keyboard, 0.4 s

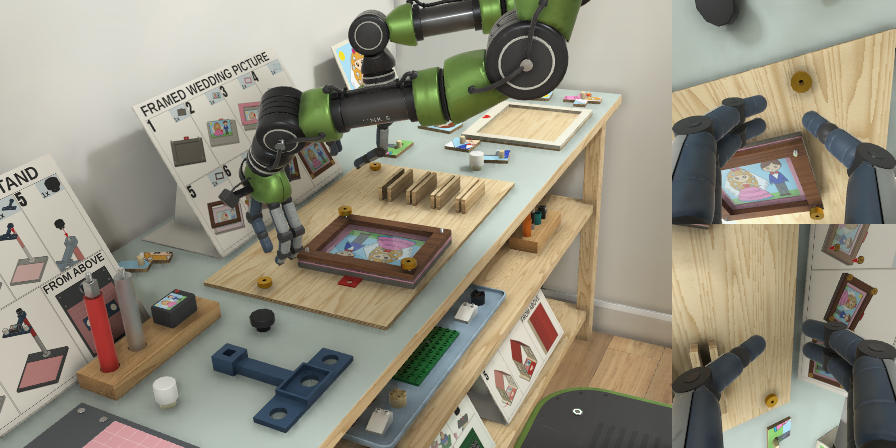R -20 577 1487, -49 86 13, -80 -51 32, 32, tips 0 -25 145, 12 24 146, -12 24 147. L -141 608 1176, 3 100 -2, -63 4 77, 32, tips 0 25 145, 12 -24 147, -12 -23 147. Base. Camera 684, -3 44 90, 100 8 0

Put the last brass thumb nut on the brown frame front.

R> d13 f15 w47 i10 q34 l2 L> a13 f8 w1 i1 q6 j1
